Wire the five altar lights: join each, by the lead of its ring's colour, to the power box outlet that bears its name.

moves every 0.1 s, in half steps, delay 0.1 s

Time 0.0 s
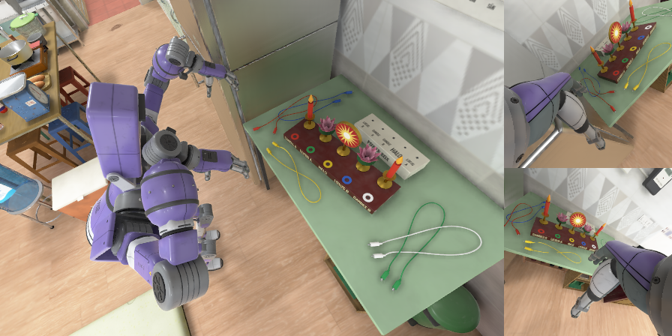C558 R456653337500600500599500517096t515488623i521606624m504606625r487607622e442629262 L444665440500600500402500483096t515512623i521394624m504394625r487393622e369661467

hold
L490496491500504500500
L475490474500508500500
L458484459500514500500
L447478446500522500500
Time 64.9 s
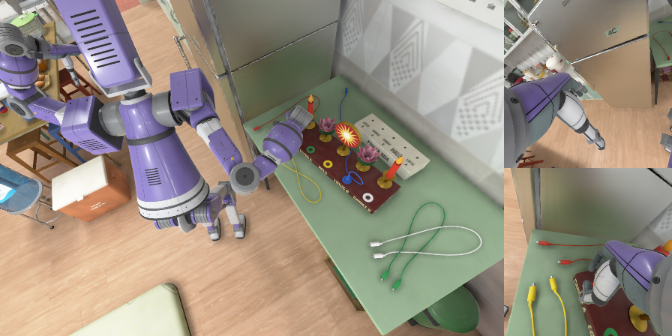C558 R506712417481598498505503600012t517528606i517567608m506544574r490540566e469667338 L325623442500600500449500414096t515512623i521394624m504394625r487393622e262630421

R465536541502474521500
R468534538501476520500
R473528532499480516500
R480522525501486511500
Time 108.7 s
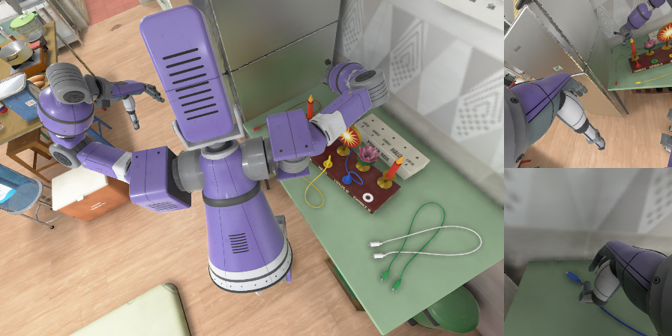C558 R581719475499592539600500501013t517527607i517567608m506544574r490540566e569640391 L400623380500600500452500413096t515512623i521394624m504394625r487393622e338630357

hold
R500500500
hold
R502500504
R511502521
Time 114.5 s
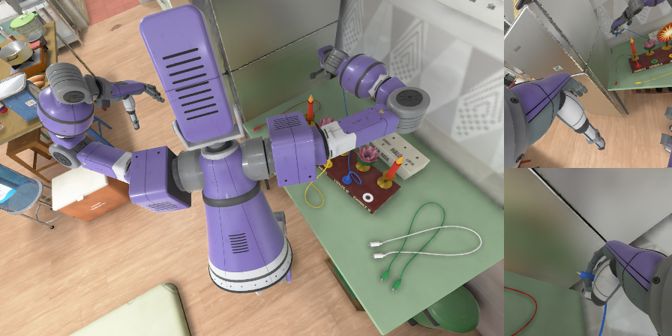C558 R550676468514592537486465593002t518534606i520557608m507545563r490543556e583634361 L400623380500600500452500413096t515512623i521394624m504394625r487393622e338630357

hold
hold
B499499499
B493494495
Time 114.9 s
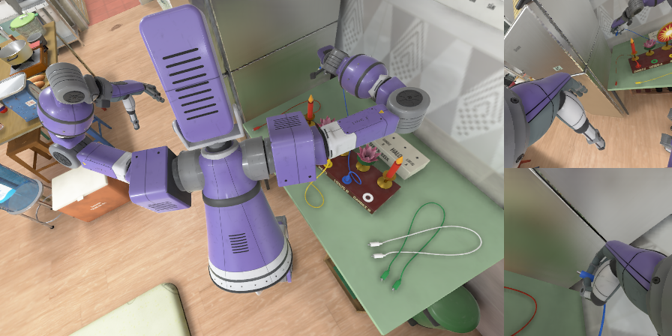C558 R550676468514592537486465593002t519534607i519557608m507545563r490543556e583634361 L400623380500600500452500413096t515512623i521394624m504394625r487393622e338630357

B485487490
B481483488
B483486490
hold
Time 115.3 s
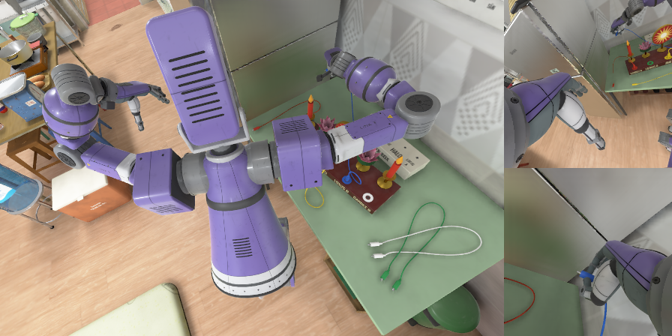C558 R559676461515592536488465593002t519534607i519557608m507545563r490543556e588634354 L406623377501600500449500414096t515512623i521394624m504394625r487393622e344630356

B498499499
B501500499
B500499499
Rt501508496i501493496 B498498498
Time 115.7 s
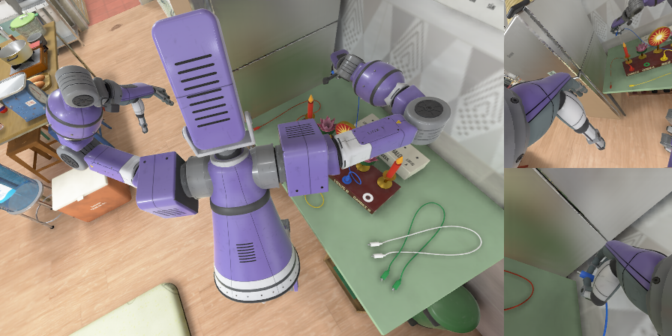C558 R561676459515592536489465593002t519534607i519557608m507545563r490543556e591634351 L408624376501600500449500414096t515512623i521394624m504394625r487393622e346630355

B496497498
B495496497
B495495497
Rt501507497 B495495497
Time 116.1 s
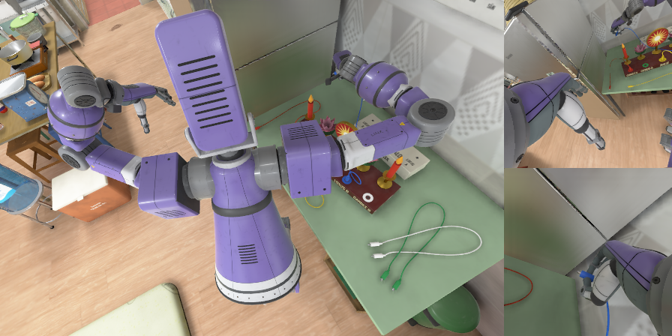C558 R564676457516592536489465593002t519534606i518557608m507545563r490543556e592634349 L410623375500600500448500414096t515512623i521394624m504394625r487393622e347630354

B494495496
B494495496
B493494496
B493494495
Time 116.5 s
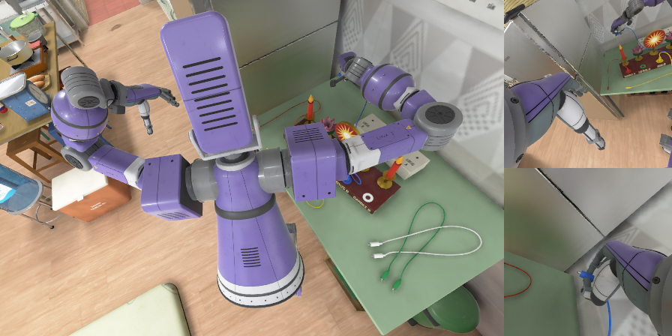C558 R568676453516592536490465593002t519533607i518557608m507545563r490543556e595634345 L414623373500600500447500415096t515512623i521394624m504394625r487393622e350630353

B492493495
B492493495
B492493495
B492493494
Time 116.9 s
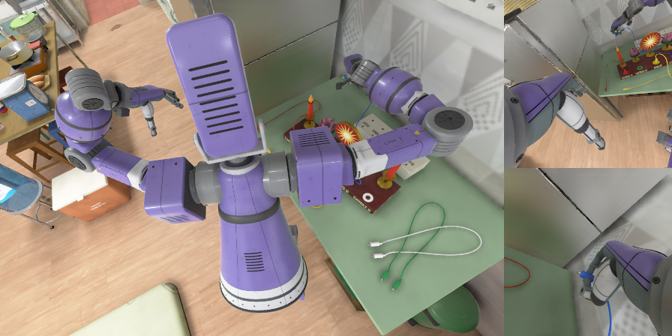C558 R573676449516592536492465593002t519533607i518557608m507545563r490543556e598634341 L417623371500600500446500416096t515512623i521394624m504394625r487393622e354630352

B492492494
B492492494
B491493495
B491493495
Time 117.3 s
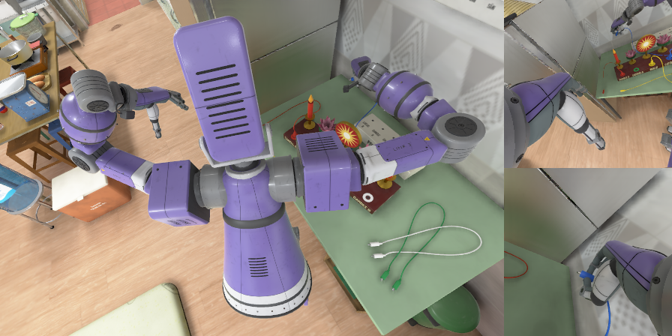C558 R578676445517592535493465593002t519533607i518557608m507545563r490543556e602634335 L421623369500600500445500417096t515512623i521394624m504394625r487393622e358630351

B492493495
B492493494
B493494495
B493494495
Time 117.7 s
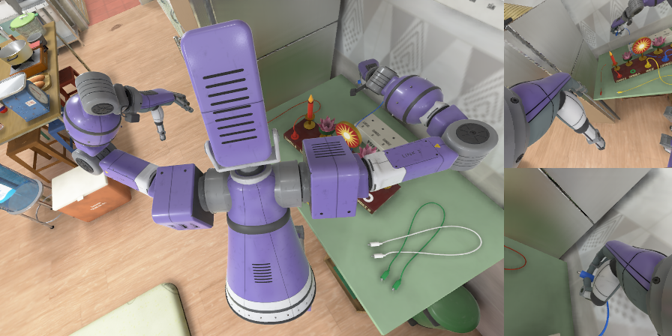C558 R584676439517592535495465594002t519533607i518557608m507545563r490543556e606634330 L426623366500600500443500418096t515512623i521394624m504394625r487393622e361630349

B493494496
B493494496
B494494496
B494495496
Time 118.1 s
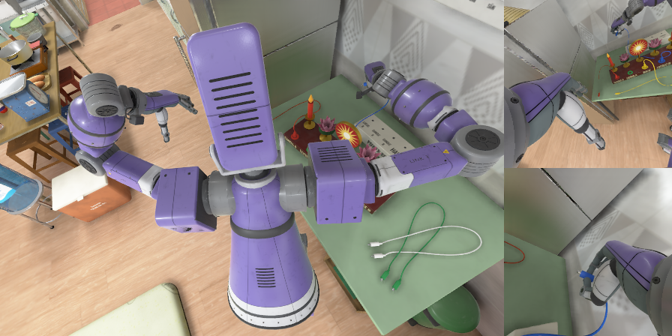C558 R588676435518592535496465594002t519533607i518557608m507545563r490543556e608634325 L429623364500600500442500418096t515512623i521394624m504394625r487393622e365630348

B495496496
B496496497
B497497498
B497498498
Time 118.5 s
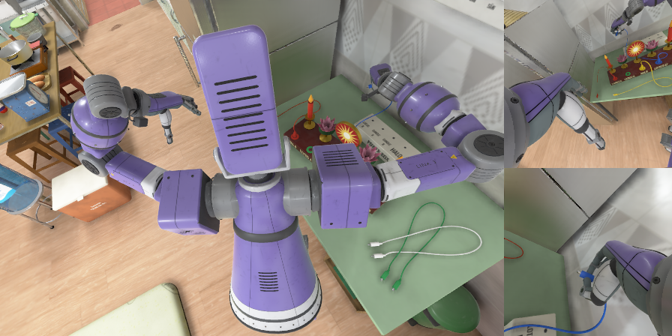C558 R591676431518592535497465594002t519533607i518557608m507545563r490543556e611634322 L432623362500600500441500419096t515512623i521394624m504394625r487393622e367630347

B498498498
B498498499
hold
hold
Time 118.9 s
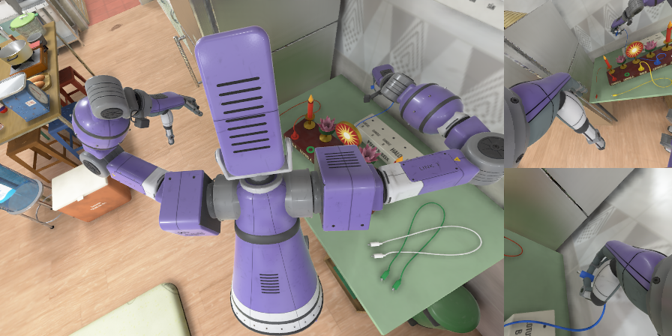C558 R593676430519592535497465594002t519533607i518557608m507545563r490543556e612634320 L433623361500600500441500419096t515512623i521394624m504394625r487393622e368630346

hold
hold
hold
hold
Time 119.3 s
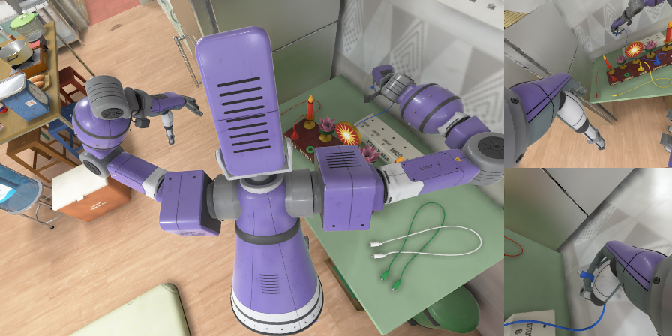C558 R593676430518592535497465594002t519533607i518557608m507545563r490543556e612634320 L433623361500600500441500419096t515512623i521394624m504394625r487393622e368630346

hold
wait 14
R501506499503494494500
R501514496504486490500
R503520494508478485500
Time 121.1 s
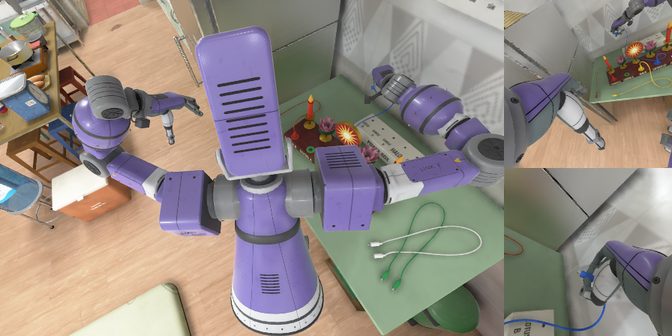C558 R593677430520591536494464593002t519533607i518557608m507545563r490543556e612634320 L433623361500600500441500419096t515512623i521394624m504394625r487393622e368630346

R504520493509472481500t500508496
R504520493510470480500
R503520494510468480500
R503520494510468480500t501509496i502491495
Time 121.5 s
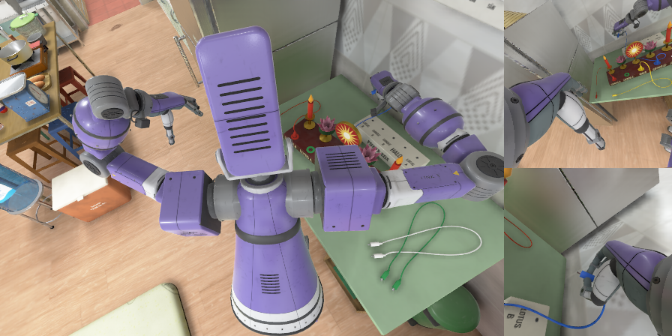C558 R594681429523586546471461587002t518534607i518557608m507545563r490543556e613644315 L433623361500600500441500419096t515512623i521394624m504394625r487393622e368630346

R503518494509470478500t501511495i502490494
R504518496509470478500t501512494i502489493
R504516496510470480500t501513494i502488493
R505516494510470480500t502514493i503487492
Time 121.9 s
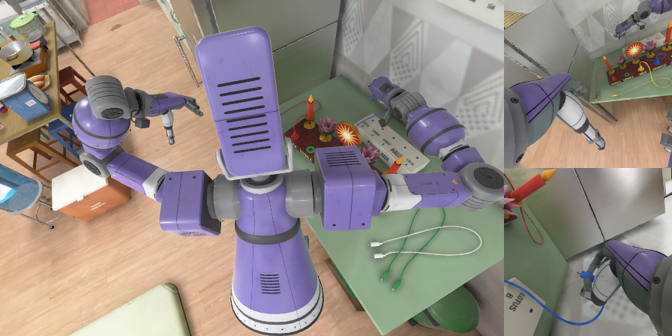C558 R595684428524578557447461575002t518534606i518557608m507545563r490543556e612651311 L433623361500600500441500419096t515512623i521394624m504394625r487393622e368630346

R505516494510470477500
R505516494510468477500t502512494i500488493
R504516496510468477500t502507497i501493496m500501499
R504514496512470478500
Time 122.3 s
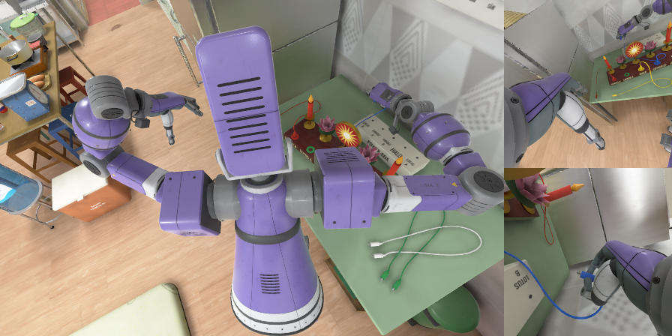C558 R596687427522570568426466559002t518534606i519556608m507545563r490543556e612652309 L433623361500600500441500419096t515512623i521394624m504394625r487393622e368630346

R504514496510470480500t502510495i502491495e493538499
R503516494510468480500i502490495
R503516497510468477500t501511494i502489494
R503518497510468477500t501513493i502488493m500499501
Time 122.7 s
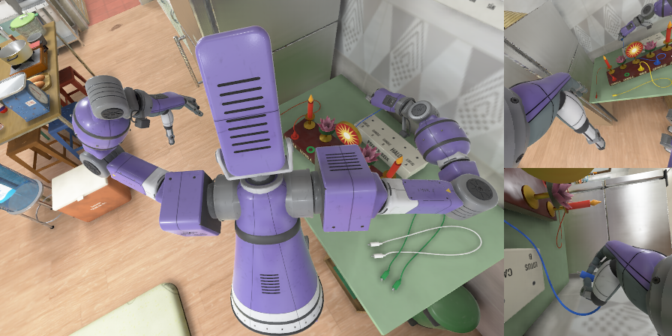C558 R596690426516562577411475538002t518534606i519557608m507546562r490543556e611660308 L433623361500600500441500419096t515512623i521394624m504394625r487393622e368630346

R504518496509470478500t502514493
R505520494510470480500i503487492
R507520495510470480500t502515492i501486491
R506522497510470480500t502510495i501489494m500500499e494516519
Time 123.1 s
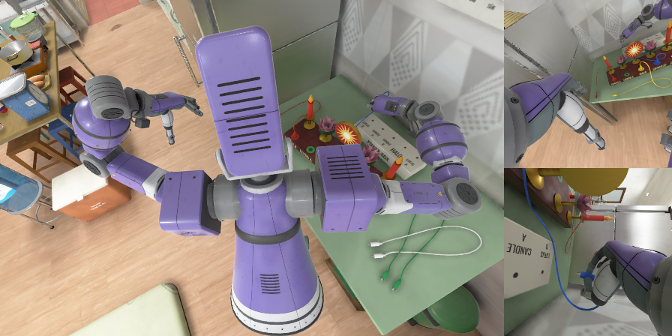C558 R597694426507554584402487517001t518534606i519556608m507545563r490543556e608668311 L433623361500600500441500419096t515512623i521394624m504394625r487393622e368630346

R506522497509474481500t502508497i502492496
R506528497504484487500t502507497i500493496
R503534497501492493500
R500526500
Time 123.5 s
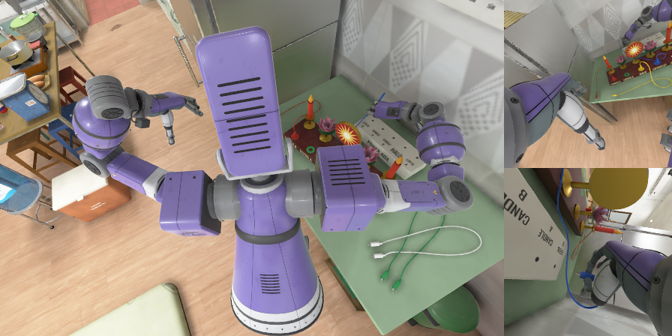C558 R598699425499549587400498500002t518534607i521557608m507545562r490543556e607672314 L433623361500600500441500419096t515512623i521394624m504394625r487393622e368630346

hold
hold
hold
R500510500500500503500
R499520499
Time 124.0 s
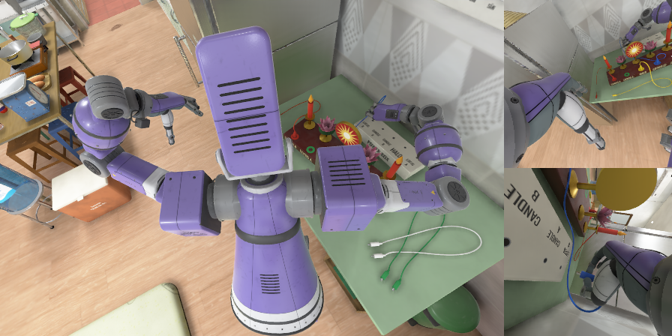C558 R598701425499549587400498500002t518534607i520557608m507545562r490543556e606674315 L433623361500600500441500419096t515512623i521394624m504394625r487393622e368630346

R497528500
R499528501
R500524500
R500520500
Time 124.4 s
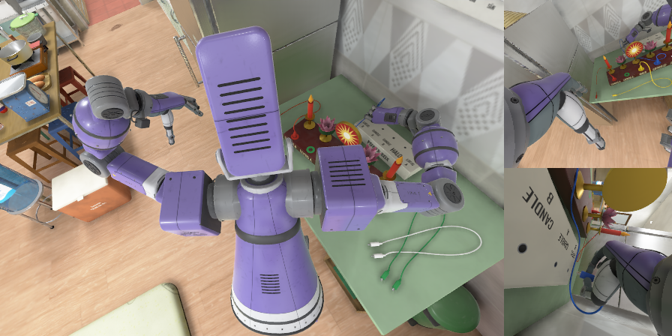C558 R597706425498549587400497500002t518534607i520557608m507545562r490543556e604677315 L433623361500600500441500419096t515512623i521394624m504394625r487393622e368630346

R500514500
R500510500
R500508500
R500506500
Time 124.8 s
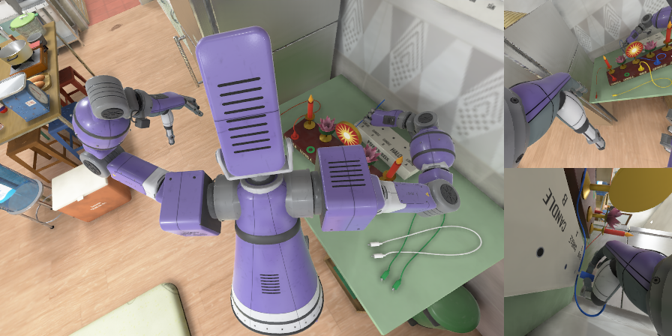C558 R597710425498549587400497500002t518534607i520557608m507545562r490543556e603679316 L433623361500600500441500419096t515512623i521394624m504394625r487393622e368630346

R500506500
R500506500500500503500
R501506499
R501506499
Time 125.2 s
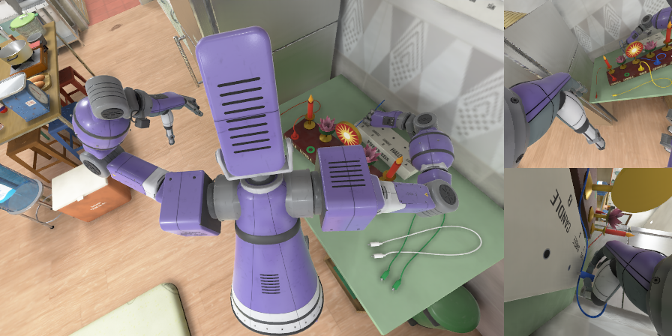C558 R597711425498549587400496500002t518534607i520557608m507545562r490543556e603680316 L433623361500600500441500419096t515512623i521394624m504394625r487393622e368630346

R500506497t503509496i500491495m500500501
R500508497t503511495i501490494
R500508497t503512494i501489493
Rt503514493i502488493
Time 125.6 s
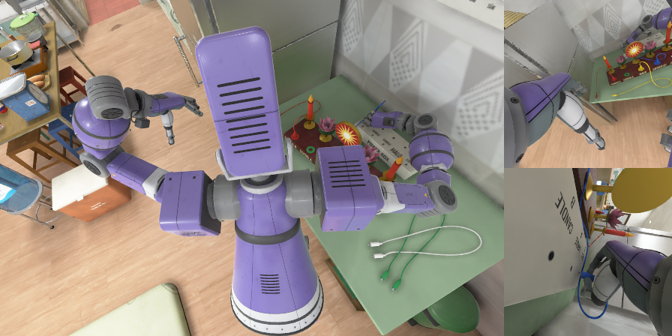C558 R598711425498549587400496500002t518534606i519557608m507545563r490543556e603680316 L433623361500600500441500419096t515512623i521394624m504394625r487393622e368630346

Rt504515492i503486491
Rt504516492
Rt503515492i500484489
Ri503486491
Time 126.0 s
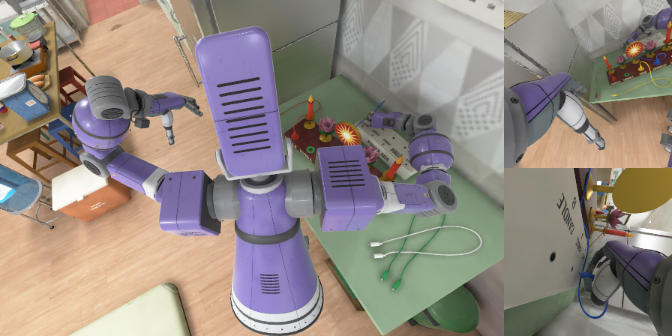C558 R598712425498549587400496500001t518534606i519556608m507545563r490543556e602680316 L433623361500600500441500419096t515512623i521394624m504394625r487393622e368630346

hold
R500506497
R500508497500500503500
R500510497
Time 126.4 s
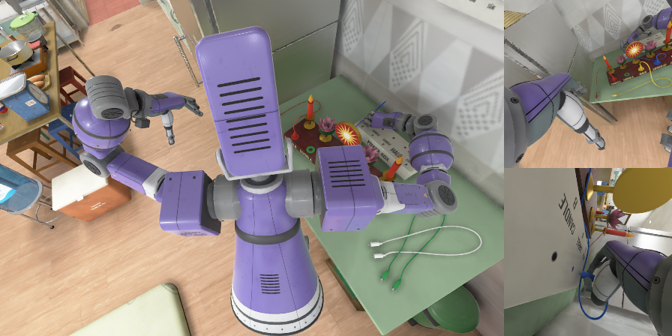C558 R598712425498549587400496500001t518534606i519557608m507545563r490543556e602680316 L433623361500600500441500419096t515512623i521394624m504394625r487393622e368630346

R499512499
R500514500
R500514500499500501500e500500503
R500514500
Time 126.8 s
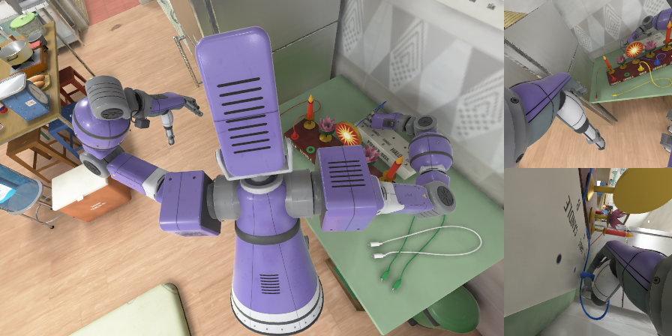C558 R598712424497548587400495500001t518534606i518557608m507545563r490543556e602681316 L433623361500600500441500419096t515512623i521394624m504394625r487393622e368630346

R500516500499500501500
hold
hold
hold
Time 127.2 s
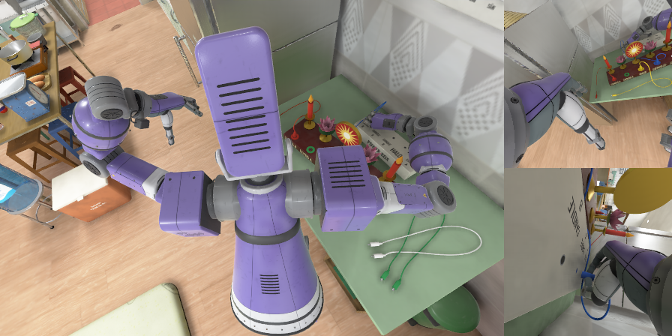C558 R598713424497548587400494500001t517535606i518557608m507545563r490543556e602681316 L433623361500600500441501419096t515512623i521394624m504394625r487393622e368630346

R500508500
R500504500499500499500
R500500500
R500498500500500497500
R499496501
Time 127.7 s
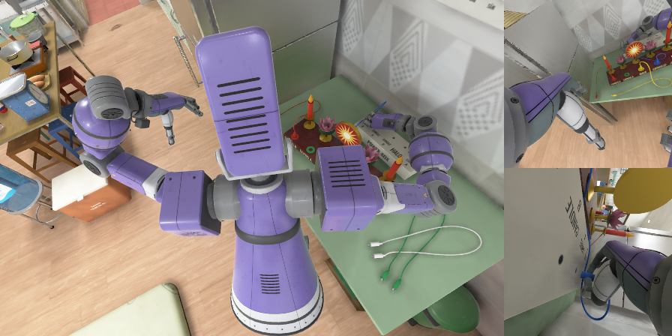C558 R598713424497549587400494500001t518534606i519557608m507545563r490543556e602680316 L433623361500600500441500419096t515512623i521394624m504394625r487393622e368630346

R499496501t504513493i503487492
Rt503509496i502491495m500500499
Rt503510496
Rt502512495i502489494
Rt502513493i502488492
Rt502511495i502490494
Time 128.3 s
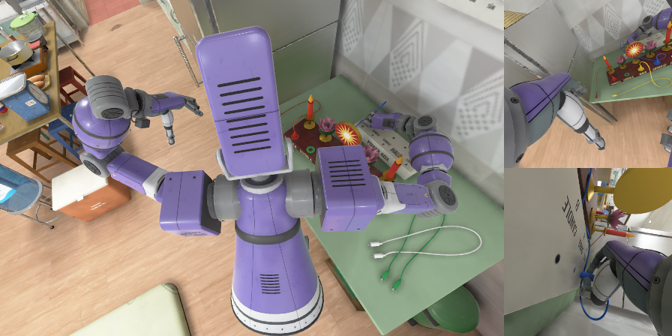C558 R598712424498549587400496500002t519534606i518556608m507545562r490543556e603680315 L433623361500600500441500419096t515512623i521394624m504394625r487393622e368630346

Rt501504498i501496498
Rt500499500i499500500
Rt500498500i499501500
Rt500498500i500502500
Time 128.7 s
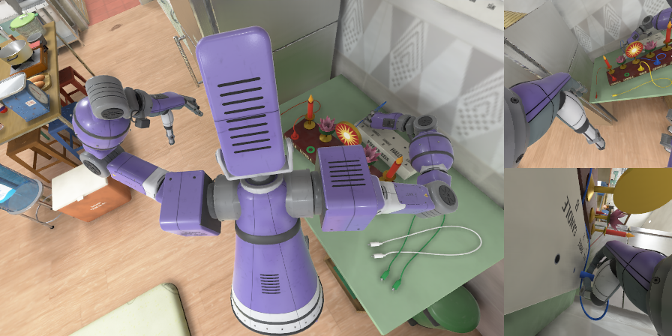C558 R598712424498549587400495500003t519533607i519558608m507545562r490543556e603680315 L433623361500600500441500419096t515512623i521394624m504394625r487393622e368630346

Rt500497500i500502499
Rt500494501i500507499m500500502r500499502
Rt498489500i498513499m500499506r500499505
Rt497488501i498516500r500497506
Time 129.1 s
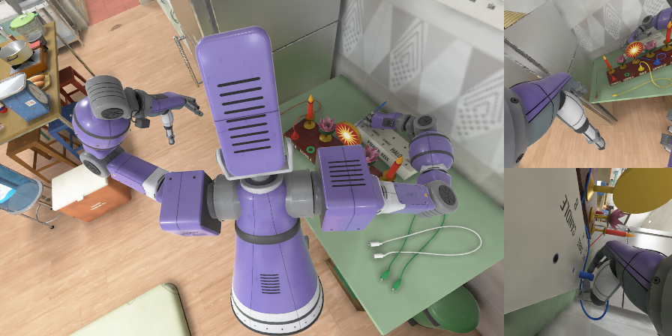C558 R597712425498549587400495500011t520528607i519562607m507545563r490542557e603680316 L433623361500600500441500419096t515512623i521394624m504394625r487393622e368630346

R500500500t495486506i497517505m500500506r500498506
Rt497485513i498517514m500500506r500499505
Rt497489512m500500506r500500504
Rt499495506
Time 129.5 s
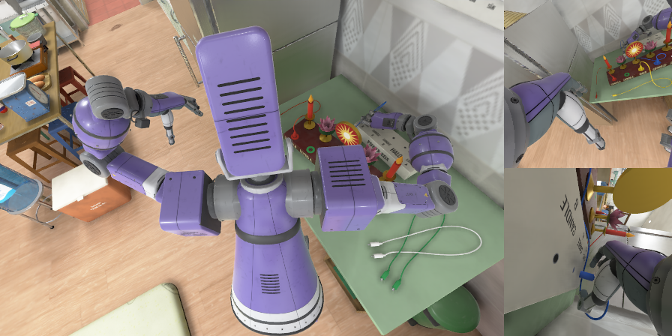C558 R597712425498549587400495500039t515510616i515585617m507544571r490540564e603680316 L433623361500600500441500419096t515512623i521394624m504394625r487393622e368630346

Rt498499501
Rt500499500
Rt501499501
hold
hold
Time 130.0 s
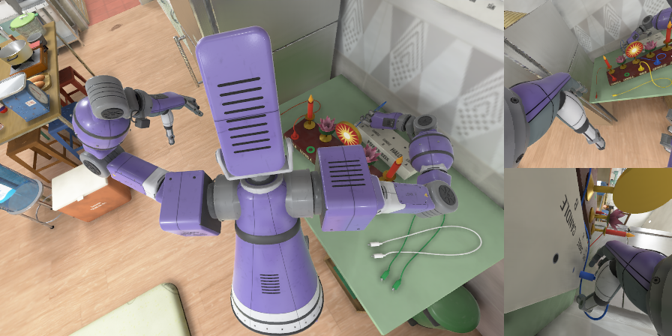C558 R597712425498549587400495500044t514507620i515588621m507544574r490540566e603680316 L433623361500600500441500419096t515512623i521394624m504394625r487393622e368630346

R500498500
R500488497497500500500
R501476493492502500500
R502472486482506502500
R501476482472510504500
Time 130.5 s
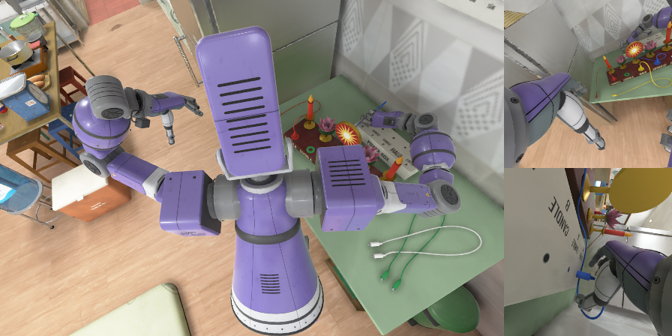C558 R598710424498551586400495501044t515507621i515588621m507544574r490540566e604678315 L433623361500600500441500419096t515512623i521394624m504394625r487393622e368630346

R501478482468512506500e528432496
R501480482465512506500e524432503
R499484483465510506500e517442508
R501484484465512506500e515444513
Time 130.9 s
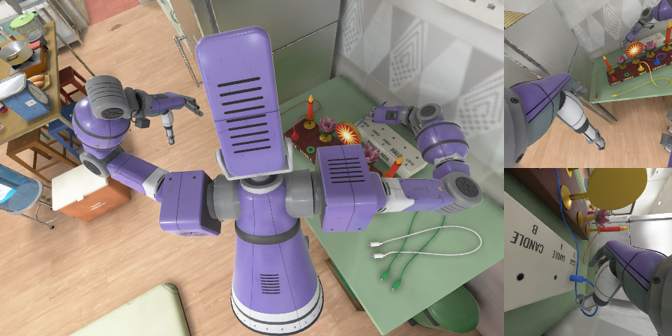C558 R598706420502569573401493510044t515507621i515588621m507544574r490540566e609665314 L433623361500600500441500419096t515512623i521394624m504394625r487393622e368630346

R501484484465512506500
R502482483463512505500
R502484483465512506500
R504484484465512506500
